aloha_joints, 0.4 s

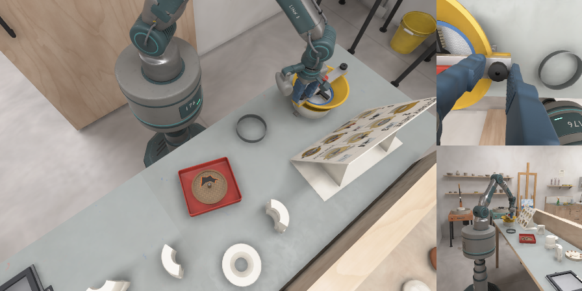R joints -18 30 105 0 45 -130, 536 166 146, 0 0 -100, -53 -85 0, 36. Torso joints 258. Base. Camera 640 -478 928, -26 36 -90, 81 58 0
[-0.315, 0.526, 1.836, 0.007, 0.777, -2.270, 0.40, 0.258, 0.000, 0.000, 0.000]

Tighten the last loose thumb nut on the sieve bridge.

[-0.311, 0.543, 1.808, 0.004, 0.786, -2.919, 0.00, 0.258, 0.000, 0.000, 0.000]
